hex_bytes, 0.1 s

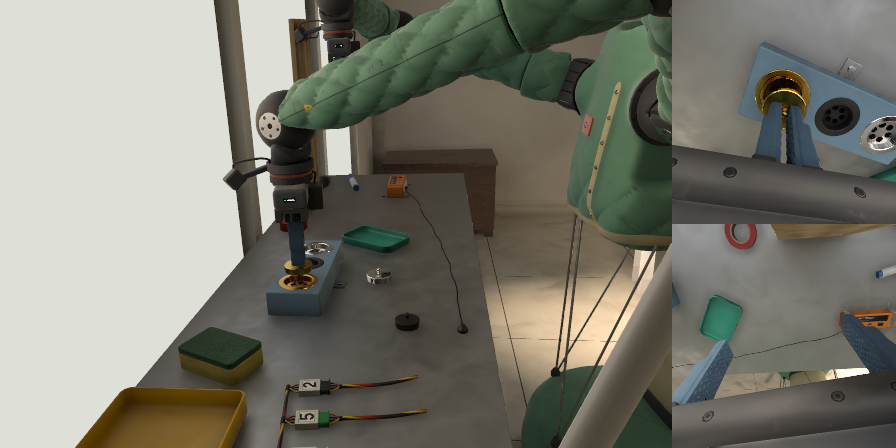R 4 133 1270, 0 100 0, 0 0 100, 110. L -77 325 827, 0 100 1, 0 -1 100, 7. Camera 407, -2 32 95, 100 6 0

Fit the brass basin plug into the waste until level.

8008008008008008000007FD800808800800800FFF
